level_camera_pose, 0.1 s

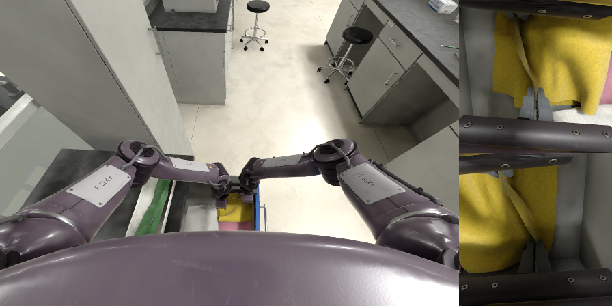R 80 855 274, 0 100 1, 4 -1 100, 2. L -35 854 247, 0 100 0, -4 0 -100, 4. Base. Head 0 58. Camera 1532, 0 85 53, 100 0 0
R520714318500600501504499600002 L491714312500600500496500400004 B500500500 E500500

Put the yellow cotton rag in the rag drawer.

R520715320500600504504496600001 L491714313500600500496500400001
